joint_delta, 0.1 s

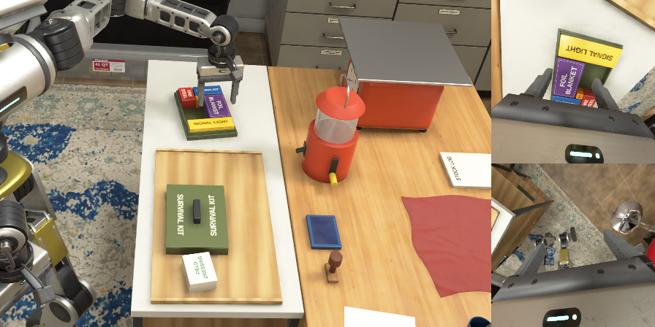R joints -32 128 33 120 116 -71 46, 370 -264 199, 0 0 -100, 0 -100 0, 110. L joints 108 110 -113 98 -97 86 -57, 250 579 74, 0 0 -100, -73 -68 0, 76. Torso joints 427. Base. Camera 926 -723 1162, -30 69 -66, 87 48 11

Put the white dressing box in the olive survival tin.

R499500500500500501500500 L499470503571505512603500 B500500500
